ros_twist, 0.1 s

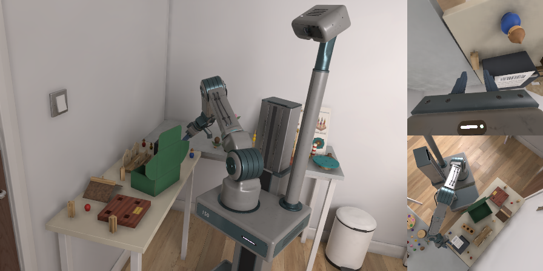R -246 -607 65, 18 -57 -80, 95 31 0, 38. Base. Camera 953 546 758, -71 -60 -37, -67 74 9

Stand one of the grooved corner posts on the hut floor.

twist: {linear: {x: 0.000, y: -0.003, z: -0.004}, angular: {x: 0.00, y: 0.00, z: 0.00}}
gripper: {position: 0.038}
cmd_vel: {linear: {x: 0.000, y: 0.000}, angular: {z: 0.00}}
